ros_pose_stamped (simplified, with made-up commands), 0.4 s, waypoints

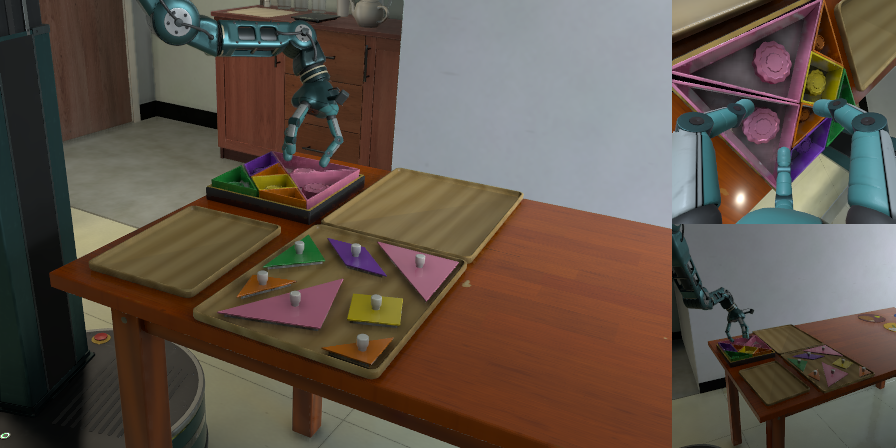R 459 159 71, -11 -51 -85, -94 -22 26, 79, tips 0 -48 153, 41 24 152, -41 24 153. Base. Camera 828 -1194 530, -19 90 -40, 97 23 4
pose: {position: {x: 0.4587, y: 0.1593, z: 0.0711}, orientation: {x: 0.773, y: -0.574, z: 0.109, w: 0.247}}
gripper: {position: 0.0786}
thumb: {thumb_x: 0.0000, thumb_y: -0.0481, thumb_z: 0.1525}
index: {index_x: 0.0408, index_y: 0.0236, index_z: 0.1520}
middle: {middle_x: -0.0412, middle_y: 0.0238, middle_z: 0.1530}
base: {forward: 0.0000, left: 0.0000, turn_left: 0.000}

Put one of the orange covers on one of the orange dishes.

pose: {position: {x: 0.4803, y: 0.0152, z: 0.0753}, orientation: {x: 0.678, y: -0.713, z: 0.098, w: 0.152}}
gripper: {position: 0.0794}
thumb: {thumb_x: 0.0000, thumb_y: -0.0484, thumb_z: 0.1525}
index: {index_x: 0.0414, index_y: 0.0238, index_z: 0.1520}
middle: {middle_x: -0.0418, middle_y: 0.0241, middle_z: 0.1530}
